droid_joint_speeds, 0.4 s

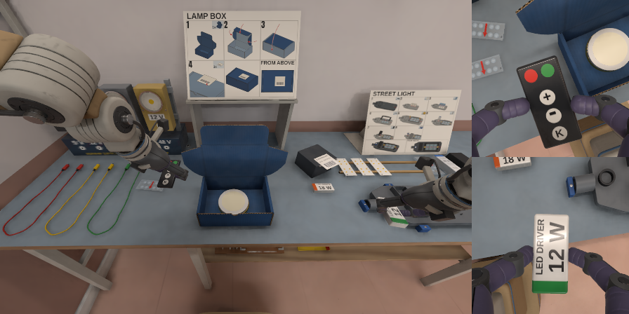R joints 131 68 -122 136 -79 -6 -104, 349 -398 971, 34 -7 -94, -20 -98 0, 30, tips 0 -24 145, 0 23 146. L joints 131 26 -119 120 -58 2 -108, 432 177 1022, 40 -9 -91, -33 -94 -5, 38, tips 0 27 131, 0 -27 131. Torso joints 492. Base. Head 0 41. Camera 106 -1 1369, 75 0 -66, 0 -100 0

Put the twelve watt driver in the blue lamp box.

[0.00, 0.00, 0.00, 0.00, 0.00, 0.00, 0.01, 0.88, 0.000, 0.000, 0.000, 0.000, 0.000, 0.000, -0.48, -0.63, -0.03, -0.67, 0.32, 0.03, -0.44, 0.82, 0.000, 0.000, 0.000, 0.000, 0.000, 0.000, 0.002, 0.000, 0.000, 0.000, 0.00, 0.00]
